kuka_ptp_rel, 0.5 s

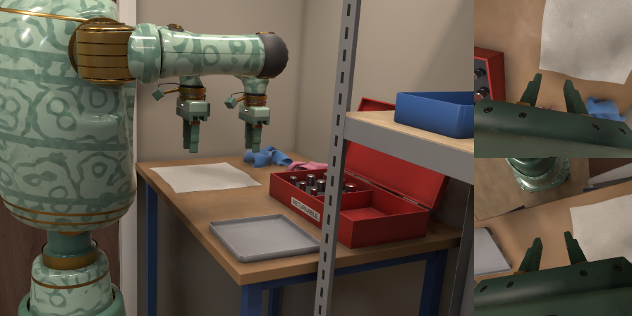R joints 97 3 -98 111 -122 100 -103, 308 46 143, -1 -1 -100, 0 100 -1, 40. L joints 98 26 -108 83 -111 88 -150, 528 138 110, 0 0 -100, 0 100 0, 40. Torso joints 370. Base. Camera -108 -1176 449, 40 88 -25, 92 -40 5

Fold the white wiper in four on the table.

R: PTP_REL {A1 -6.48, A2 -10.77, A3 -4.91, A4 -13.17, A5 -3.51, A6 -4.68, A7 0.46}
L: PTP_REL {A1 -4.08, A2 -2.48, A3 -0.51, A4 -3.87, A5 -0.95, A6 -3.29, A7 0.73}
